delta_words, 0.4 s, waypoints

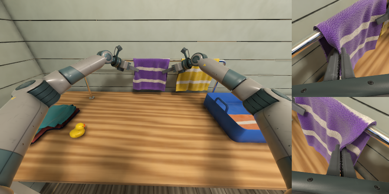R 145 239 747, -61 47 64, 72 0 69, 3. L -72 227 754, 64 47 61, 70 -1 -72, 5. Base. Head 0 32. Camera 511, 0 54 84, 100 0 0

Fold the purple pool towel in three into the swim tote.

R up 50 near 50 tipaway 0 close 3 L up 40 near 50 tipaway 0 close 2 B500500500 E500502
